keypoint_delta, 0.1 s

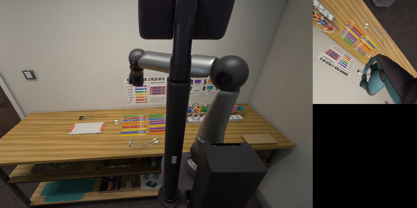R -105 293 789, -20 16 97, -1 99 -16, 2, tips 18 35 106, 19 58 108, 7 45 62, -10 43 56, -22 42 51. Base. Camera 823, 0 52 85, 100 0 0

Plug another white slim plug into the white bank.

R516499497570499504568490507t503518490i503482487m500500500r500499500l500500500 B500500500
